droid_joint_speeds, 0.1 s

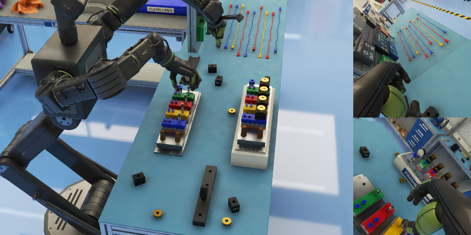R joints 125 26 -104 116 82 -65 73, 433 -1 160, 2 0 -100, 93 36 2, 38, tips 15 20 124, 24 73 126, 6 74 125, -10 40 66, -22 39 59. L joints 130 42 -134 90 86 -98 123, 508 388 131, 0 3 -100, -3 -100 -3, 24, tips 17 -20 106, 16 -74 107, 7 -44 74, -10 -40 66, -21 -39 60. Torso joints 336. Base. Camera 722 -1368 1122, -18 77 -62, 98 21 -3

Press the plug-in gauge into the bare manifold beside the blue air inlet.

[0.01, 0.68, -0.18, 0.06, -0.01, 0.04, -0.45, 0.60, 0.000, 0.000, 0.000, 0.000, 0.000, 0.000, 0.000, 0.000, 0.000, 0.000, 0.000, 0.000, 0.000, 0.000, 0.000, 0.00, 0.00, 0.00, 0.00, 0.00, 0.00, 0.00, 0.75, 0.000, 0.000, 0.000, 0.000, 0.000, 0.000, 0.000, 0.000, 0.000, 0.000, 0.000, 0.000, 0.000, 0.000, 0.000, 0.002, 0.000, 0.000, 0.00]
